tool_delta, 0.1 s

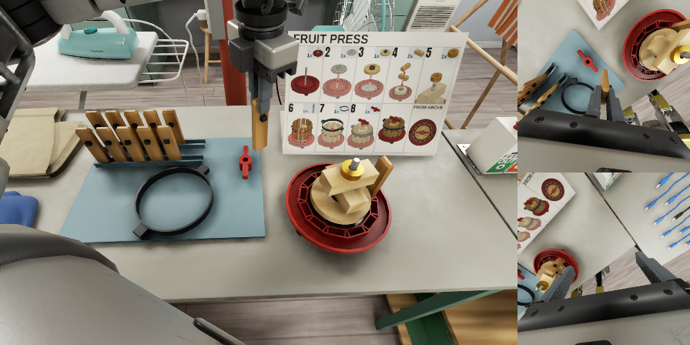R 472 221 276, 0 100 0, 90 0 -43, 110. L 3 271 371, -1 100 0, 59 1 -81, 11. Base. Head 26 52. Camera 521, 0 78 62, 100 0 0

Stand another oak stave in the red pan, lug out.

R500500499500500500500 L528555473499501480489 B500500500
